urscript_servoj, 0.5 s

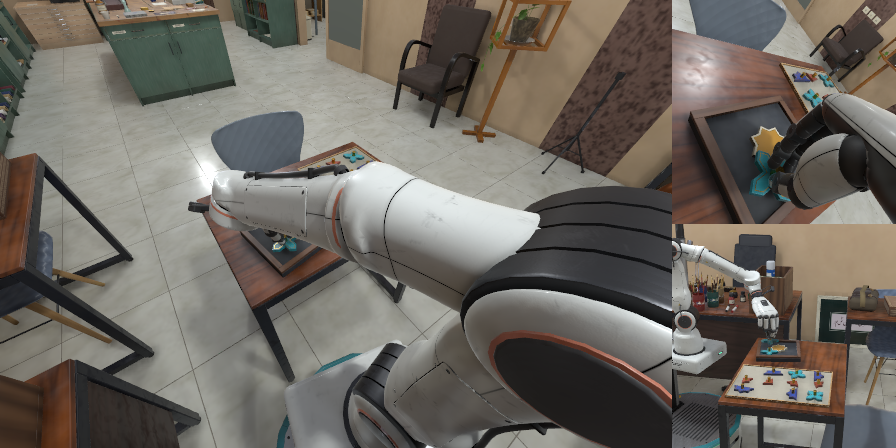R joints -26 -13 130 -61 59 70, 496 85 79, 3 -2 -100, 82 -56 4, 3, tips 21 54 177, 34 78 179, 9 80 178, -14 58 89, -30 57 81. Torso joints 295. Base. Camera 15 127 612, 64 -26 -73, -37 -93 0
servoj([-0.4509, -0.2279, 2.2756, -1.0638, 1.0364, 1.2215])
rq_move(249)
set_thumb([0.021, 0.054, 0.177])
set_index([0.034, 0.078, 0.179])
set_middle([0.009, 0.080, 0.178])
set_ring([-0.014, 0.058, 0.089])
set_little([-0.030, 0.057, 0.081])
set_torso([0.295])
set_base([0.000, 0.000, 0.0000])

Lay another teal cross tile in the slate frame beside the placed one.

servoj([-0.4487, -0.2140, 2.2789, -1.0591, 1.0313, 1.2414])
rq_move(255)
set_thumb([0.022, 0.058, 0.175])
set_index([0.034, 0.075, 0.178])
set_middle([0.009, 0.079, 0.177])
set_little([-0.029, 0.057, 0.081])
set_base([0.000, 0.000, 0.0002])
